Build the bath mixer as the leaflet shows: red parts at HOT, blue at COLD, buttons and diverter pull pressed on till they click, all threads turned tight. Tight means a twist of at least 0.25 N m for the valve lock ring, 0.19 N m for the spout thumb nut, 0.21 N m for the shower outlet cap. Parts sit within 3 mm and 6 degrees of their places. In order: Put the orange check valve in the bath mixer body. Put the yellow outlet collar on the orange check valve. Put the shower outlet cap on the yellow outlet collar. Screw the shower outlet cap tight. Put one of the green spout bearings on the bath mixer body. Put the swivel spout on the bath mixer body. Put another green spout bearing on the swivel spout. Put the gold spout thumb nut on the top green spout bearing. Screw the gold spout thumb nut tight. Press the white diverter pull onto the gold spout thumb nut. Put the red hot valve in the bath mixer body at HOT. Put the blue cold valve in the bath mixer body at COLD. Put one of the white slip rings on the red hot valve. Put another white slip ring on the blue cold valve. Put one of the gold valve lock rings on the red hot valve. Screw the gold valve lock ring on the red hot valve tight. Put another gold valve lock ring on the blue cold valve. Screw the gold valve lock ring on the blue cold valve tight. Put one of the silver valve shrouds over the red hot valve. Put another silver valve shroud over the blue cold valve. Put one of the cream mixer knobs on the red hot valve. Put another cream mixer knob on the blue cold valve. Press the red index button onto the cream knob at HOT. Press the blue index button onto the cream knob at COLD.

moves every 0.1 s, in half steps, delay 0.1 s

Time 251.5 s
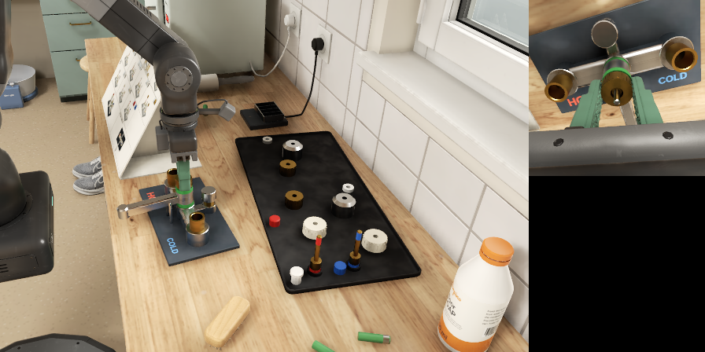C534 R465646453500600500514500401031e407515456

R496500499500606500500
R496498499500604500500
R496498499500604500500
R496498499500606500500
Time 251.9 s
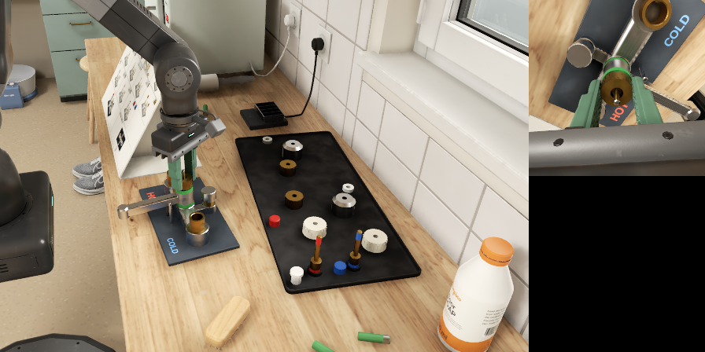C534 R465646453500600500440500420031e407515456

R496498499500606500500
R496498499500604500500
R496498499500604500500
R496498499500606500500
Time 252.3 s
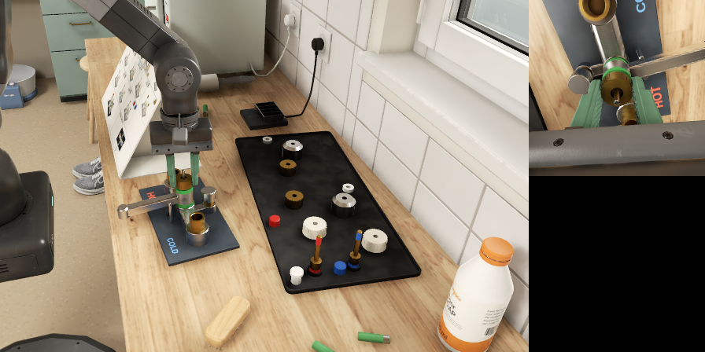C534 R465646453500600500401500486031e407515456

R496498499500606500500
R496498499500604500500
R496498499500604500500
R496498499500598500510
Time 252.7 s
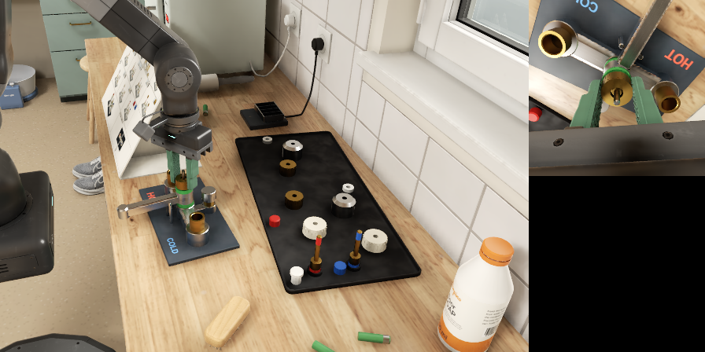C534 R465646453500600500420500560031e407515456

R496498499500562500500
hold
R496498499500504500500
R500498500500492500500
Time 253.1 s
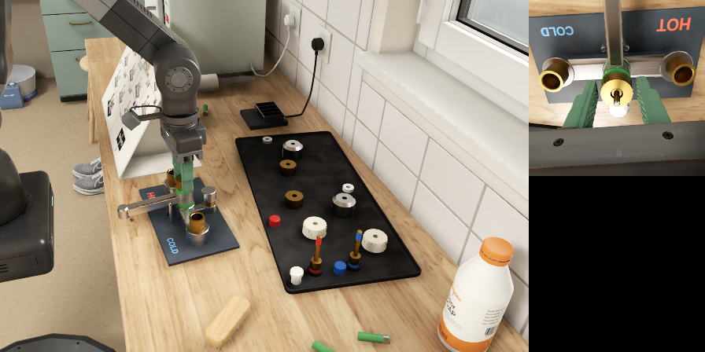C534 R465646453500600500456500590041e407515456

R500498500500454500500
R498500500500414498500
R498500500500396498500
R498498500500392500500
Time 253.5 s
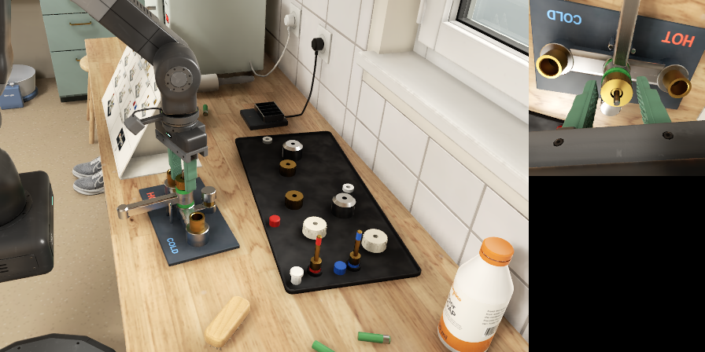C534 R465646453500600500429500571041e407515456

R498498500500390500500
R498500500500390500500
R498500500500392500500
R500498500500392500500
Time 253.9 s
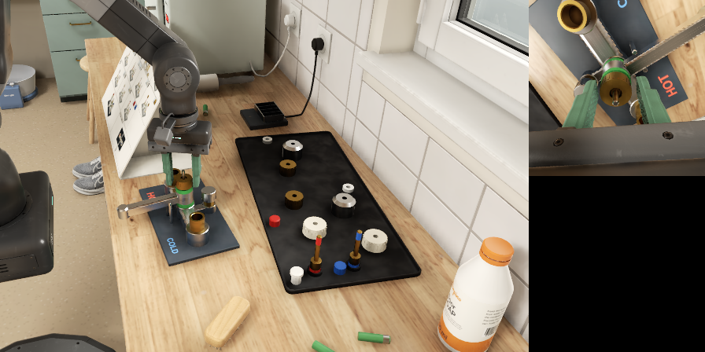C534 R465646453500600500400500496041e407515456

R500498500500392500500
R498500500500390500500
R498500500500390500500
R498498500500392500500
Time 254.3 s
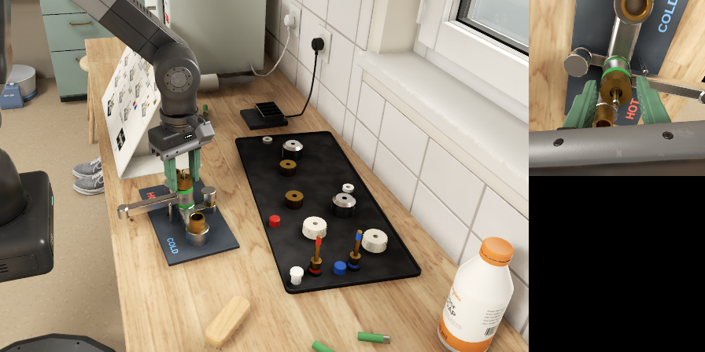C534 R465646453500600500443500418041e407515456

R498498500500392500500
R498500502500392500500
R498500502500392500500
R500498500500390500500
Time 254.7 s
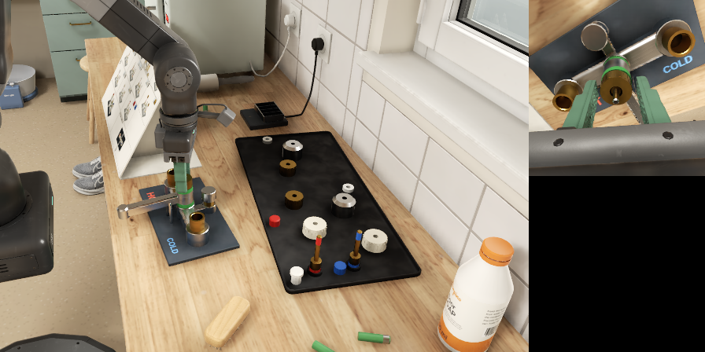C534 R465646453500600500510500401041e407515456

R500498500500390500500
R498500500500392500500
R498500500500392498500
R498498500500392498500
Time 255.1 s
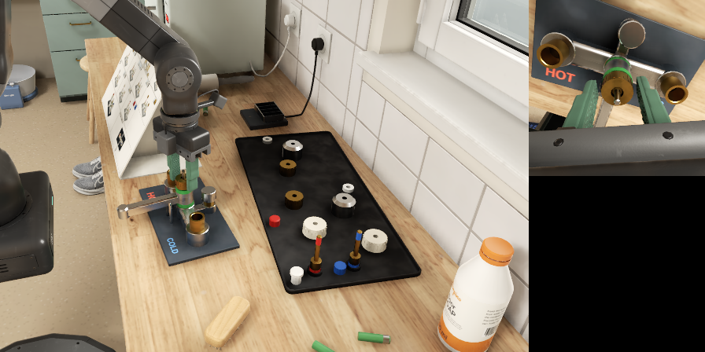C534 R465646453499600500580501440041e407515456

R498498500500392500500
R498500500500390500500
R498500500500390500500
R498498500500398500500
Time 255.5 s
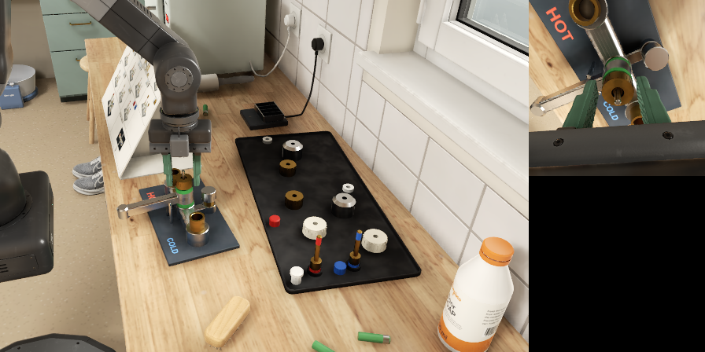C534 R465646453500600500596500528041e407515456

R498498500500438500500
R500500500500478498500
hold
R498498500500500500460
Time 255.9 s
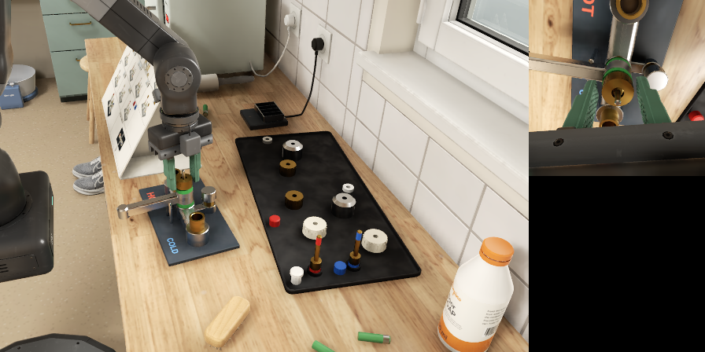C534 R465646453500600500578500562041e407515456

hold
hold
hold
hold
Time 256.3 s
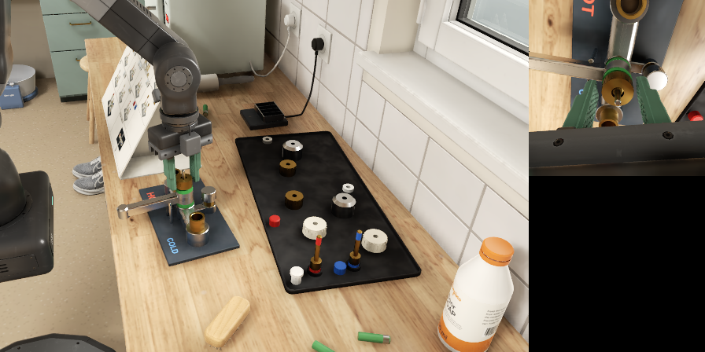C534 R465645453500600500578500562041e407515456

hold
hold
hold
R496500499500544500500
R496500499500588500500
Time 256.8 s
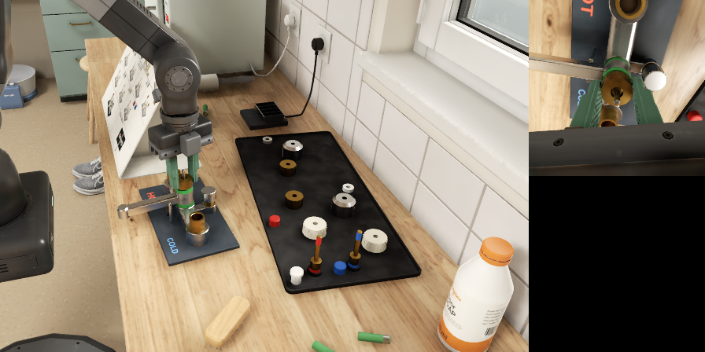C534 R465645453500600500581500559031e407515456

R496500499500604500500
R496500499500604500500
R496500499500604500500
R496500499500606500500
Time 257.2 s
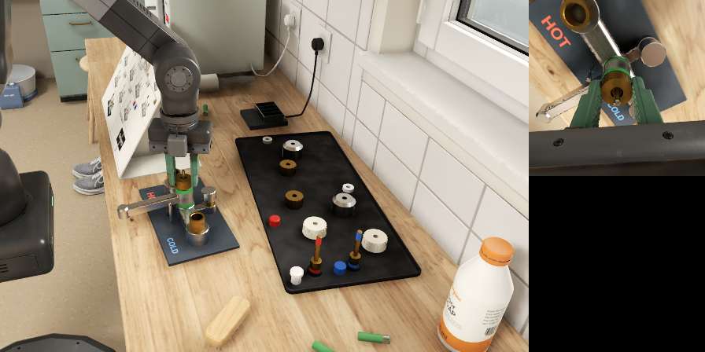C534 R465645453500600500599500486031e407515456

R496500499500606500500
R496500499500604500500
R496500499500604500500
R496498499500606500500
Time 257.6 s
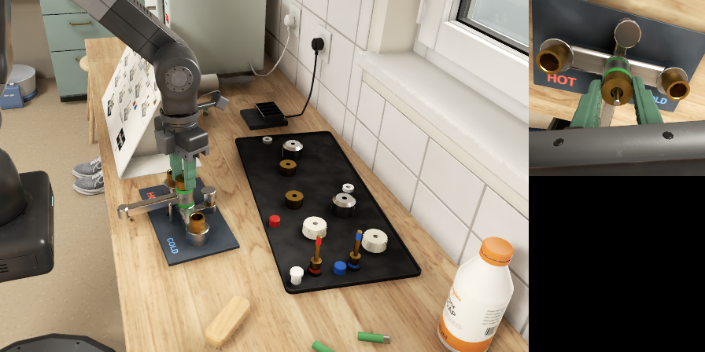C534 R465646453500600500560500420031e407515456

R496498499500606500500
R496498499500606500500
R496498499500606500500
R496498499500604500500
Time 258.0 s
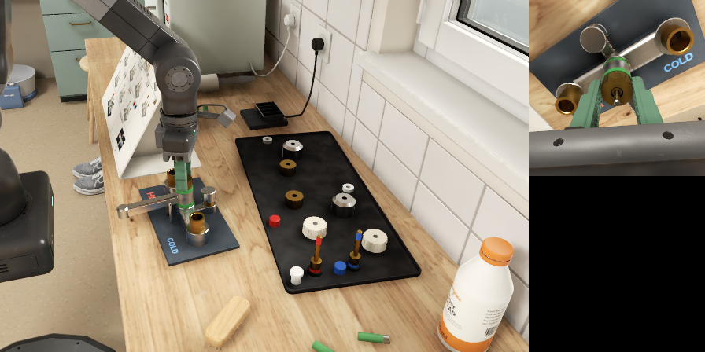C534 R465646453500600500485500401031e407515456

R496498499500604500500
R496498499500606500500
R496498499500606500500
R496498499500604500500
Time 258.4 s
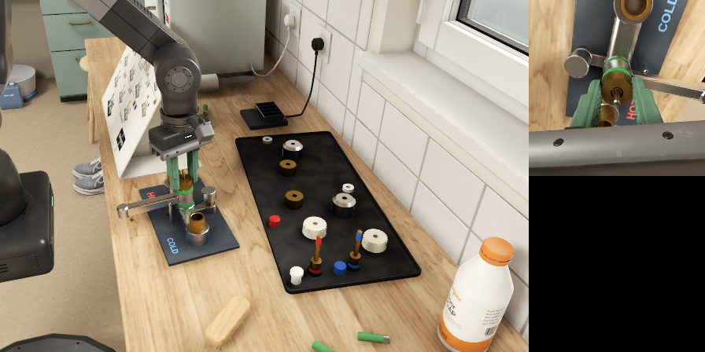C534 R465646453500600500414500449031e407515456

R496498499500604500500
R496498499500606500500
R496498499500606500500
R496498499500598500500
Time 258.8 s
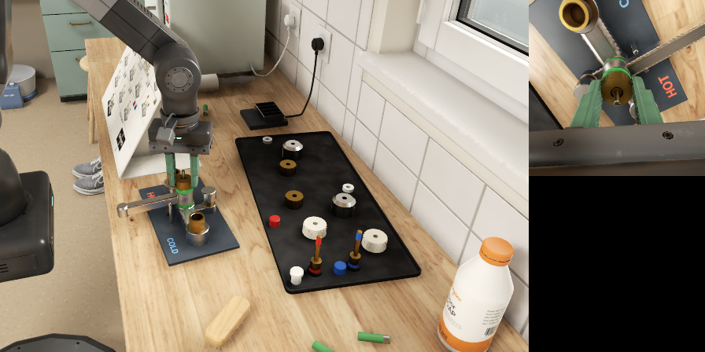C534 R465646453500600500403500524031e407515456

R496498499500562500500
R496498499500524500500
hold
hold
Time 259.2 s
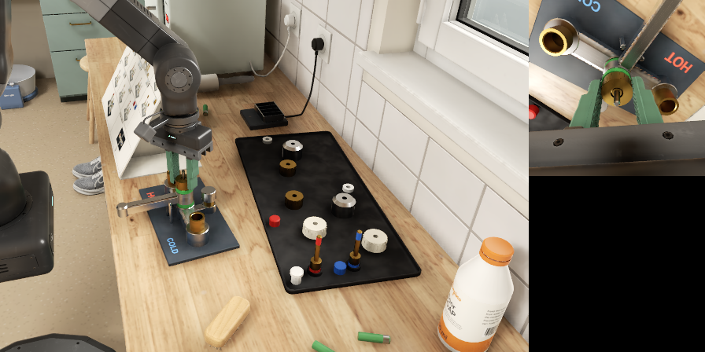C534 R465646453500600500413500549031e407515456

R498498502500502500510
hold
hold
R498498500
R498496500
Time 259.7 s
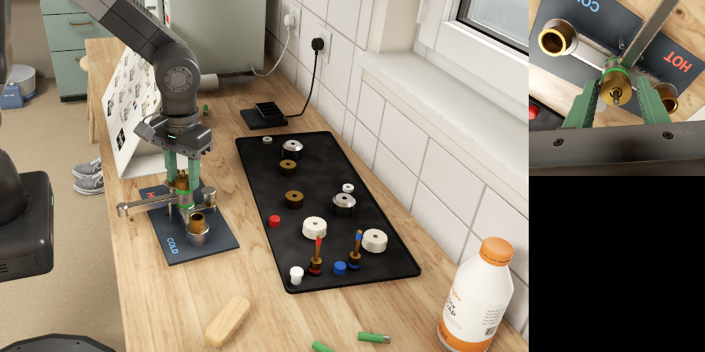C534 R465646453500600500413500550041e407515456

R498482500
R500464500
R503444494500494500500
R512436488500486500500
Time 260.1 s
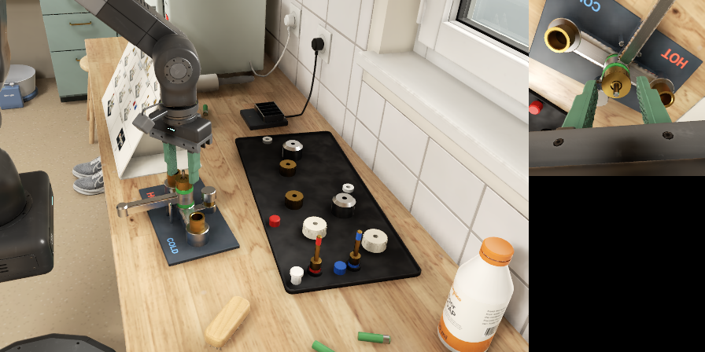C534 R465640453500600500413500549041e404513455

R535454471500466500500
R558480455500446500493
R569504449500436500500
R568520446500434500500
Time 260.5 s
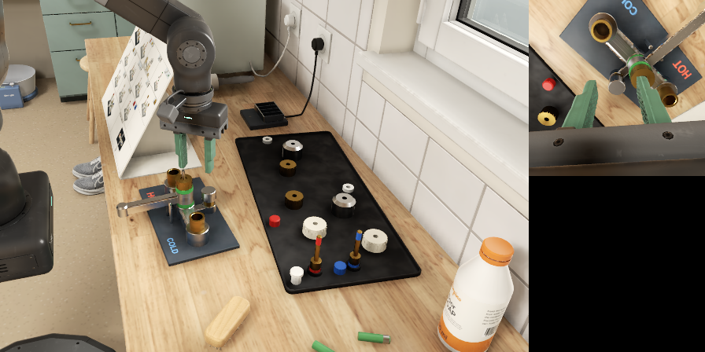C534 R474632446500600500402500521041e403513452

R568528446500434500500
R568528446500436500500
R565528448498436498500
R565528448498434498500
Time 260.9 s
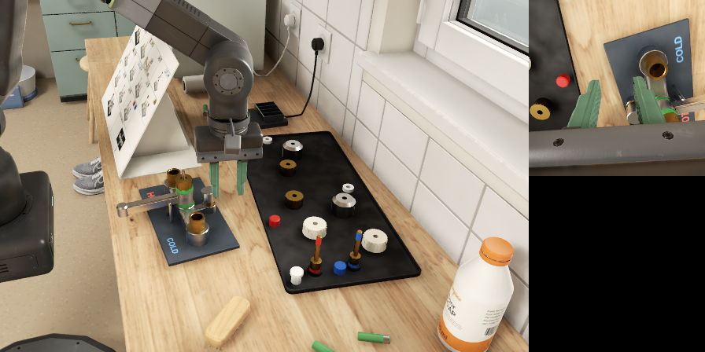C534 R489638434499600501404499472034e418519449

R565528448500434498500
R565528448500434500500
R565528448498434500500
R565528448498436498500
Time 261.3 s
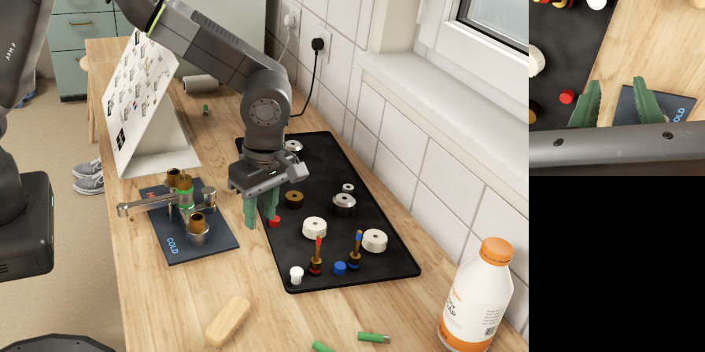C534 R504645422499600500429500430034e432528443

R558526453500442498500
R549522459500450500500
R537516470500462498500
R525510482500474498500
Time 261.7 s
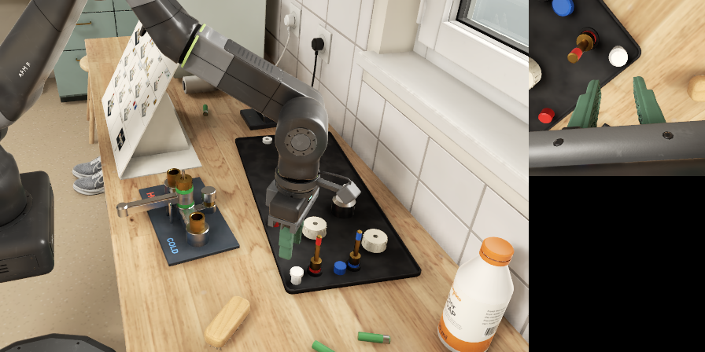C534 R517651412499600500463500407034e444538438

R511502492498486498500
hold
hold
R498498502500500500500
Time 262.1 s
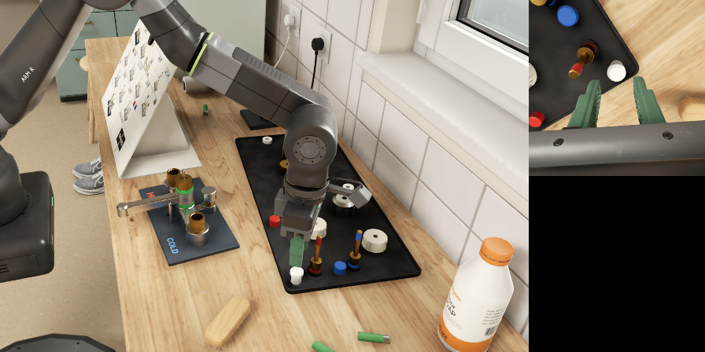C534 R519652411500600500472500404034e447541436

hold
R498502500
R498514502
R496532501
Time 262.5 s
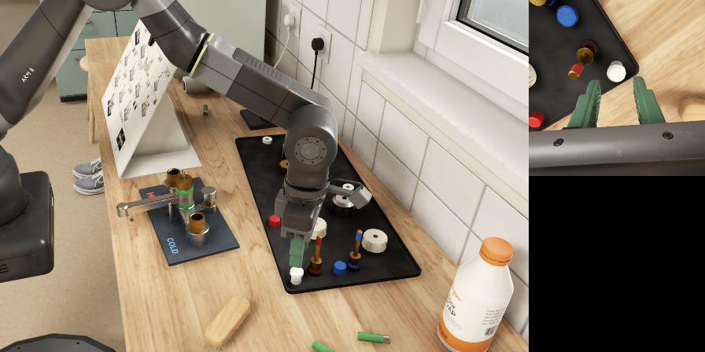C534 R519652411500600500472500404034e447542436

R496548501
R498554502
R498538502
R498520502
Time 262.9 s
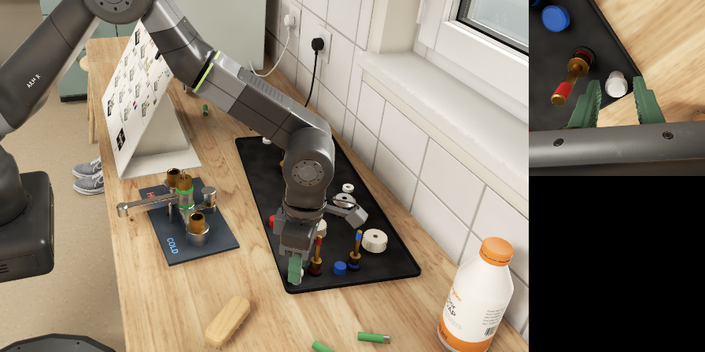C534 R519663411500600500472500404034e451547436

hold
hold
R498498502500500500466
hold
hold
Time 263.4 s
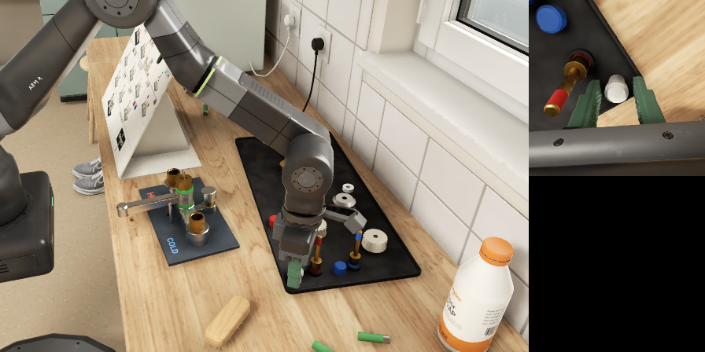C534 R519664411500600500472500404034e452547436

hold
hold
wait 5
R498496502
hold
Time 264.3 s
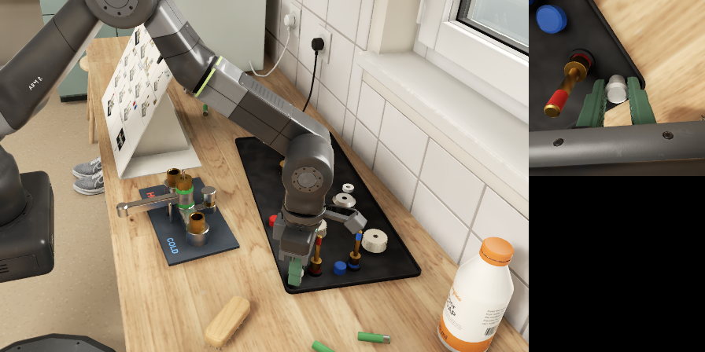C534 R519664411499600500472500404022e452547436

R498496502
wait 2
R496480501
R493462503
R482444513500496500500
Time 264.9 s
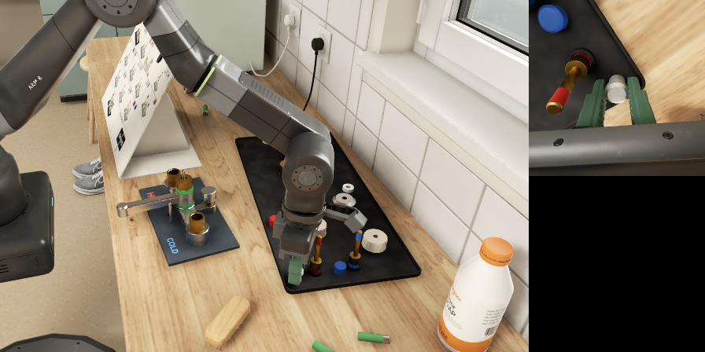C534 R519663411500600500472500404022e451546436

R469436525500492500500
R451436539500486500500
R435446550500482500500
R426456557500480500500
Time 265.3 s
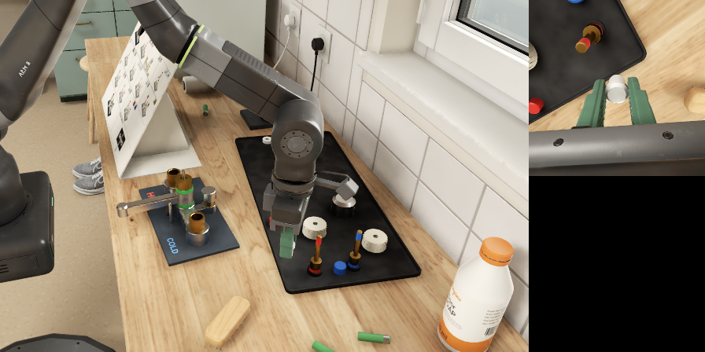C534 R513650416500600500478500403022e442537439

R421464560500480500500
R421468562500480502500
R421470562500478502500
R421470560500478500500
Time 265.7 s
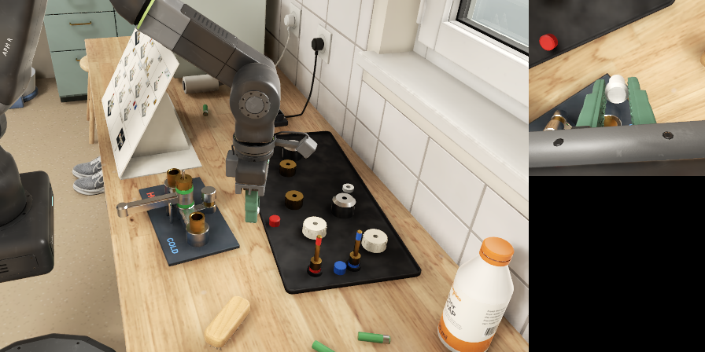C534 R497642428500600500493500400022e427525446

R419470560502480500500
R421470560502480502500
R423472560500478502500
R428474555500480500500
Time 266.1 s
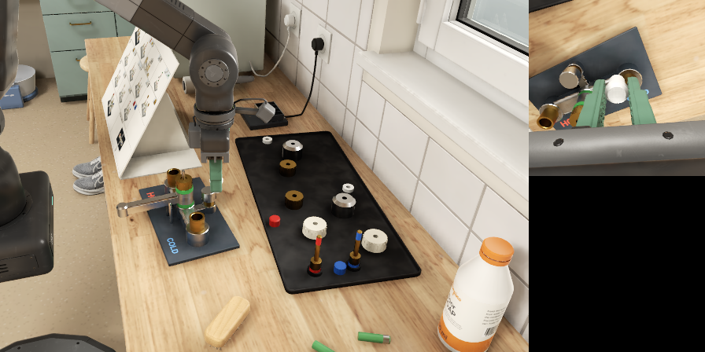C534 R478635443500600500511500401022e407514452

R438478546502484500500
R454482535502488500500
R468488523500492502500
R484494512500496502500
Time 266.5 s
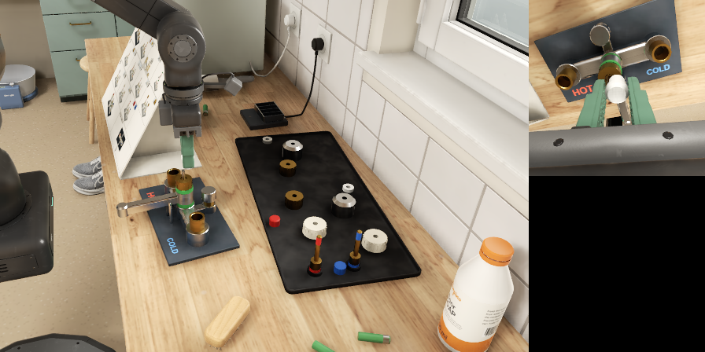C534 R467631452500600500522500402022e397511453

R495498503
hold
hold
hold
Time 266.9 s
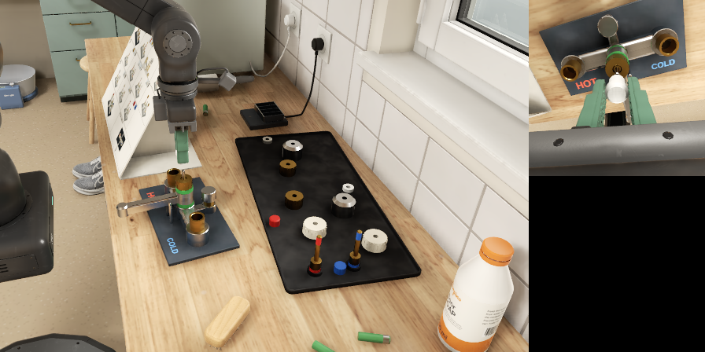C534 R465630453499600500523500403022e396511453

hold
hold
R500500500
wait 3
R498506500
R496512499
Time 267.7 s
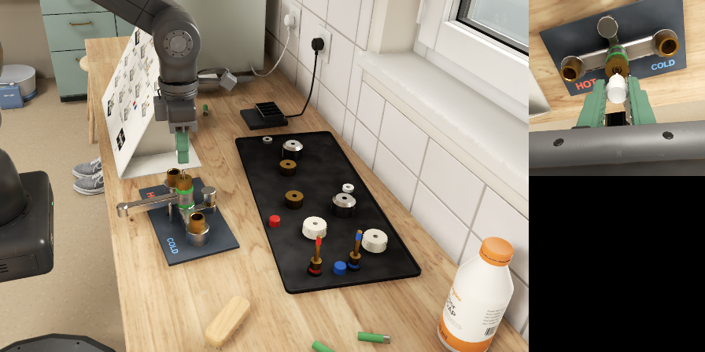C534 R465631453500600500523500403022e396511453

R496516499
R498518500
R498518500
R498516500
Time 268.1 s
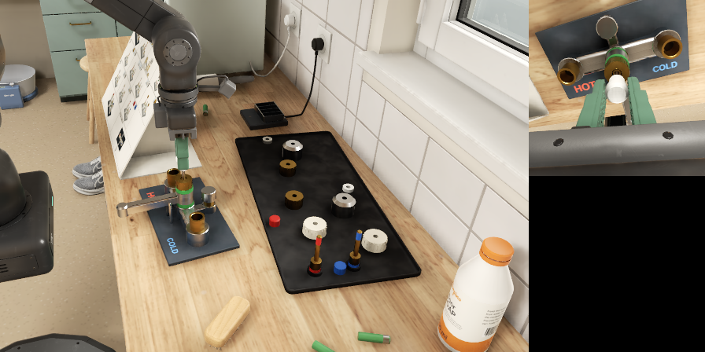C534 R465635453499600500523500403022e398511454

R498518500500500498500
R498520500
R498520500
R498520500
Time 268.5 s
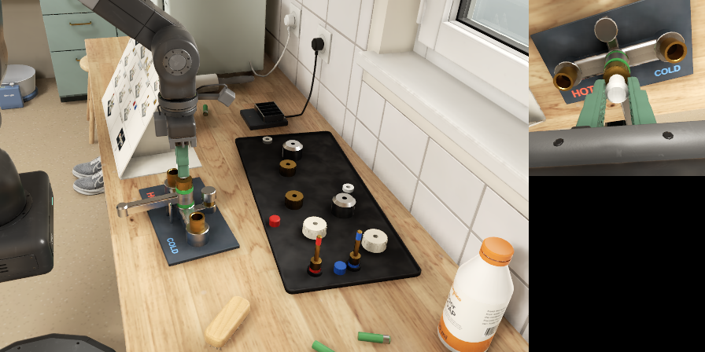C534 R465639453500600500523500403022e401512454

R498516500
R498514500
R498516500
R498514500
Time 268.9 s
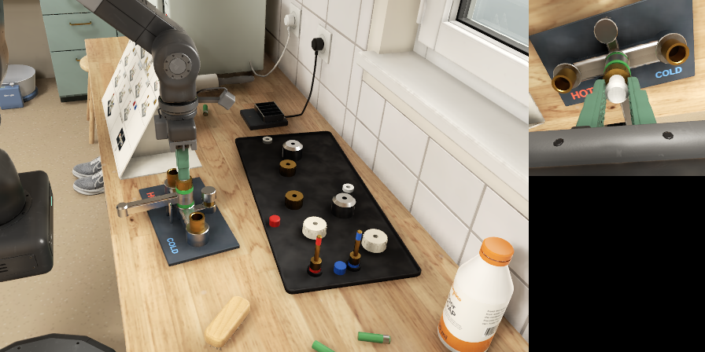C534 R465640453500600500523500403022e403513455

R498504500
R498492500
R498490500
hold
hold
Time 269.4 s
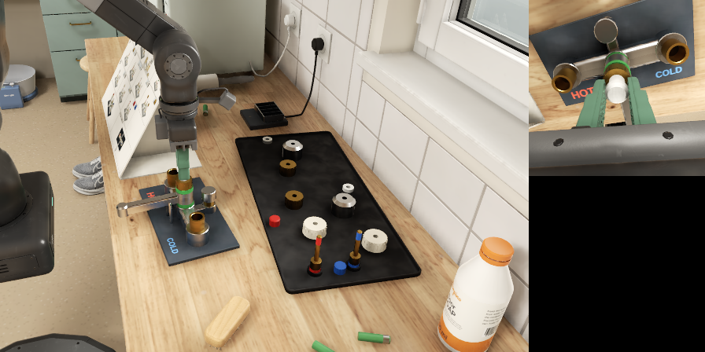C534 R465640453500600500523500403022e402513455

R498490500500500500512
hold
hold
hold
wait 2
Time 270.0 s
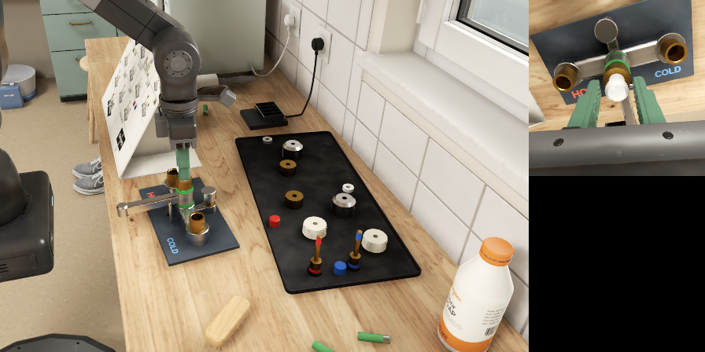C534 R465638453500600500523500403034e401512455

R498492500
R498474500
R509462493
R532460481
